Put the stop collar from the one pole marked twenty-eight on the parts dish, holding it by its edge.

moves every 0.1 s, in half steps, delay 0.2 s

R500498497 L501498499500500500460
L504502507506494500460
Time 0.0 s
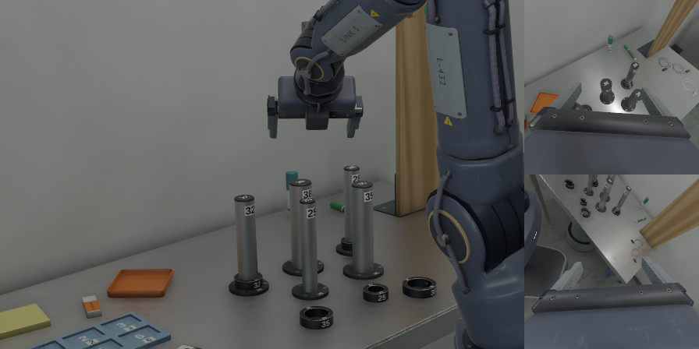C515 R648566560432566530498456590110e692499469 L518570568496565575600504501110e550498459

L510510515517486500460
R500500500 L518516525521478498500
L522516529521472498500
L523512531518470501468
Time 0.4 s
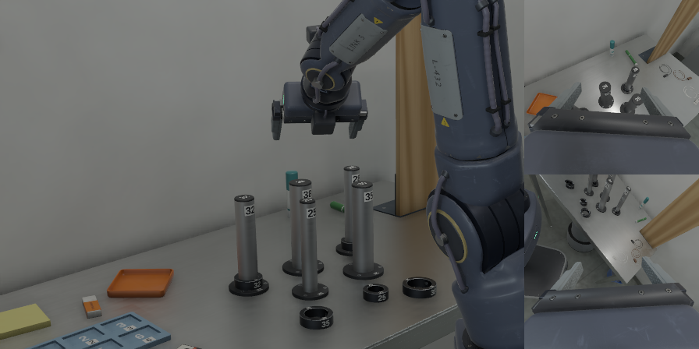C515 R648566560432566530498456590110e692499469 L520572571489558581599503511097e546499459

L525508532513470501500
L528506535508468500500
L528508535504468498500
L531508535500466497500
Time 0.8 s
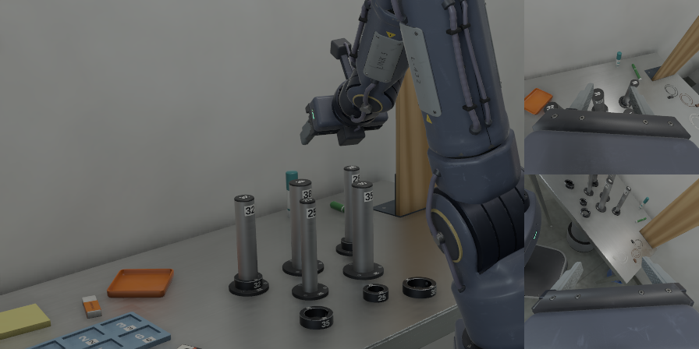C515 R648566560432566531498456590110e692499469 L526575580468550581593500536065e542497469

L531508535494466494500
L533512532490464493500
L533514532487464490500
L532516530487466488500
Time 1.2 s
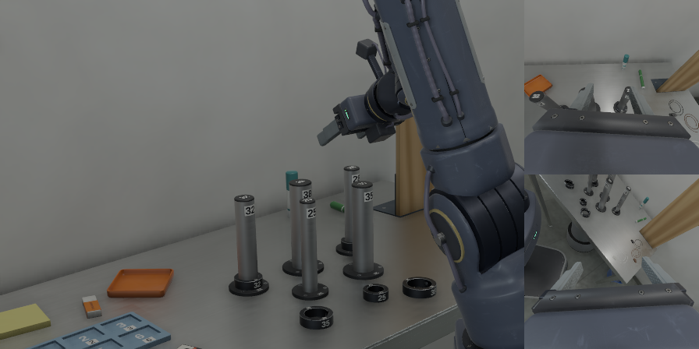C515 R648566560432566531498456590110e692499469 L532577586453554570583499556065e536499487

L532520527488466486500
L529524525488468486500
L526528522488470486500
L523532519490470488500
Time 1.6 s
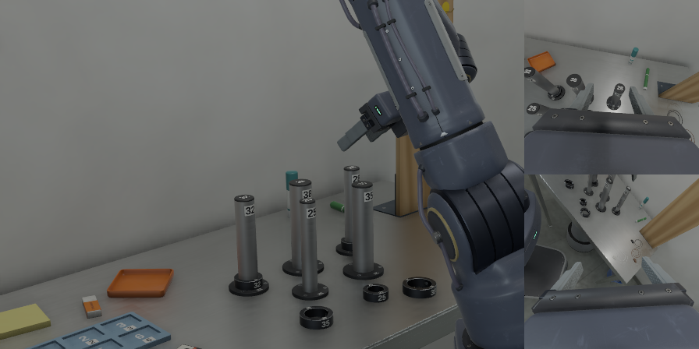C515 R648566560432566531498456590110e692499469 L539582593444565551566498575065e533504507

L519536515491472489500
L514538511491472489500
L512538508494474489500
L510538507496476490500
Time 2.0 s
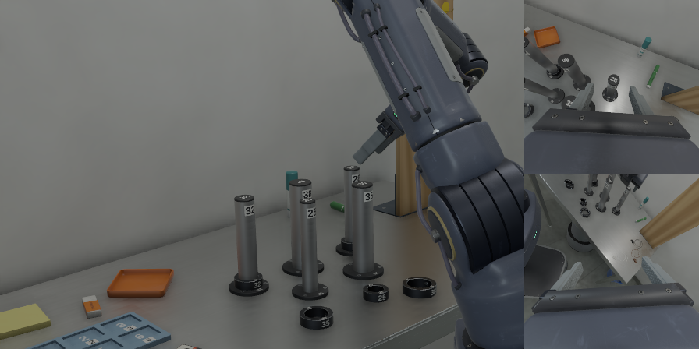C515 R648566560432566530498456590110e692499469 L543590596441574533548500588065e535510522

L507540504496476493500e504532548
L504550504497480494500
L502566504500486497500
L500566503500492500500
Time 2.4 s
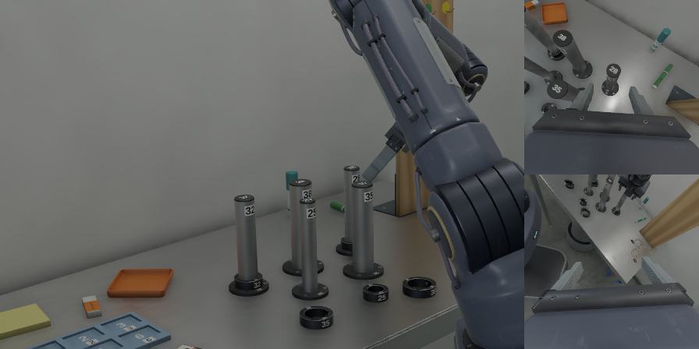C515 R648566560432566530498456590110e692499469 L545599598441578520532500595065e536516532

L501554501
L500534500
hold
L500502497
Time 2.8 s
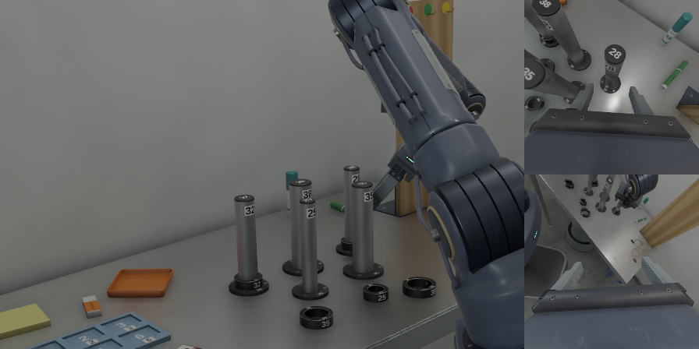C515 R648566560432566530498456590110e692499469 L545611599440578517529500596065e537522539

hold
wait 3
L500496497
hold
hold
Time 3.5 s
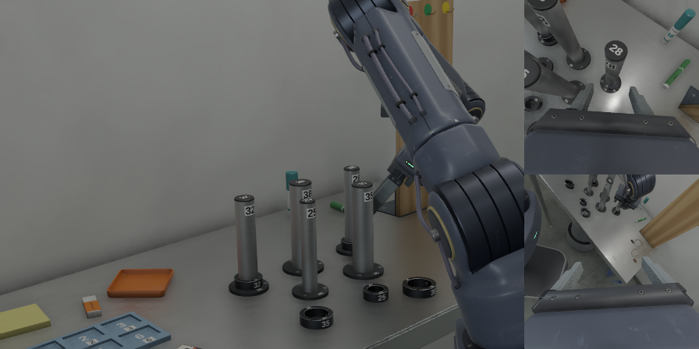C515 R648566560432566530498456590110e692499469 L545611599440578518529500596065e537522539

L499500499
L490510502
L480520503
L473530505
L472536506
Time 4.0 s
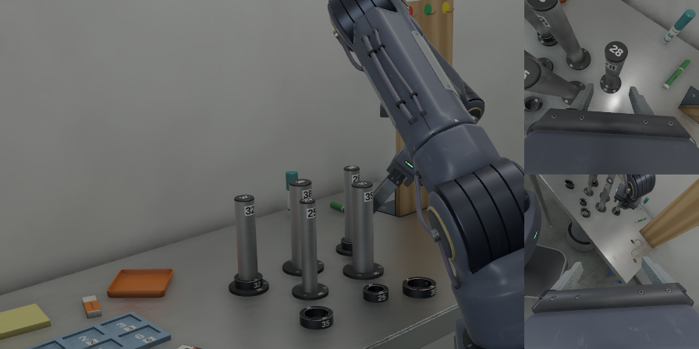C515 R648566560432566530498456590110e692499469 L544613599440578518529500596065e536523539

L470544505
L473544505
L479540505
L486536503
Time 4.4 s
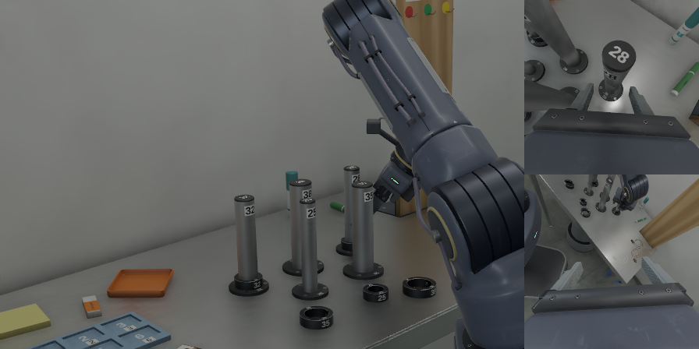C515 R648566560432566530498456590110e692499469 L538621600440578518529500596065e535527542

L492526500
L494518500
L499508499
L500502497
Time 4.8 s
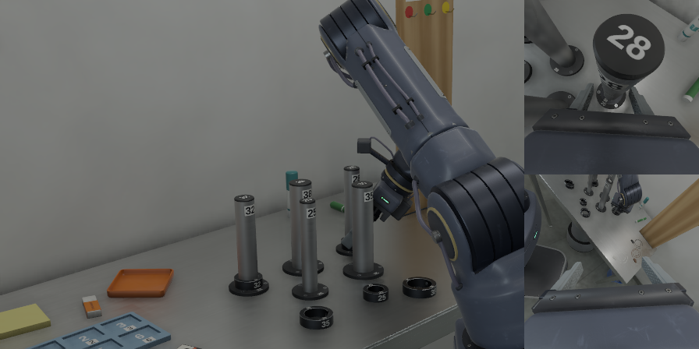C515 R648566560432566530498456590110e692499469 L535628601440578518529500596065e534530545

hold
hold
L501498499500500500460
L501498499500500500460
L501498499500500500460
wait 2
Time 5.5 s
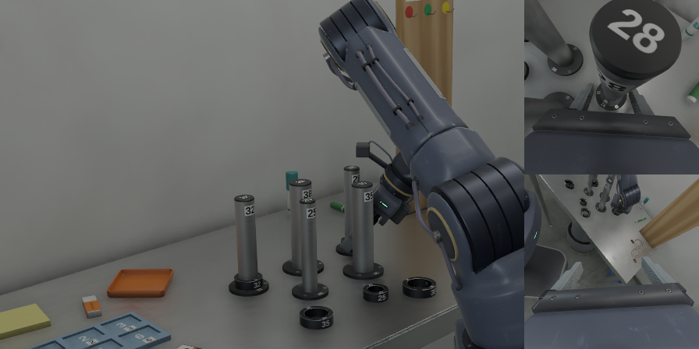C515 R648566560432566530498456590110e692499469 L535629601440578518529500596065e534531545

L499498499500500500460
L500500497500500500460
L500498497500500500490
L500500497500500500490e492506500
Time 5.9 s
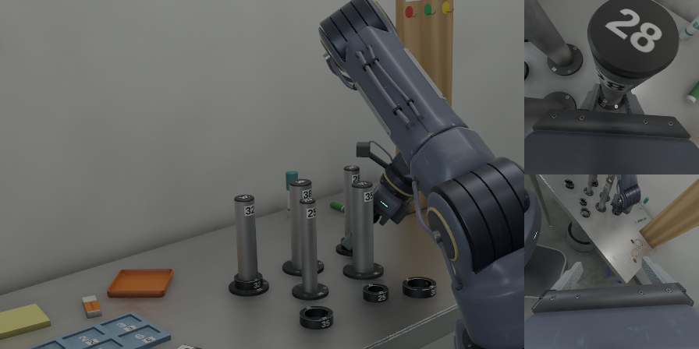C515 R648566560432566530498456590110e692499469 L535629601440578518529500596042e534531545

L500498497500500500490e492506500
Le497502500
hold
hold
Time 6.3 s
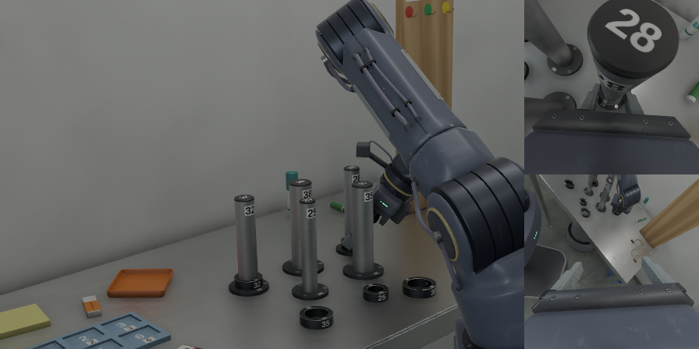C515 R648566560432566530498456590110e692499469 L535629601440578518529500596042e533531545

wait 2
L499488499
L500472500
L500454500
L500444500
L499434499
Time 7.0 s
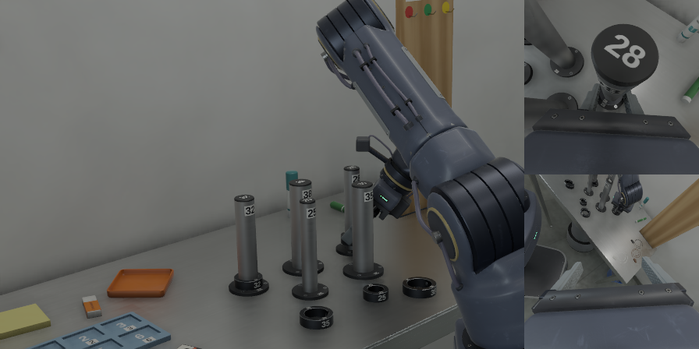C515 R648566560432566530498456590110e692499469 L535624602441578518529501596042e533528542

L499426499
L499424499
L499426499
L500426500
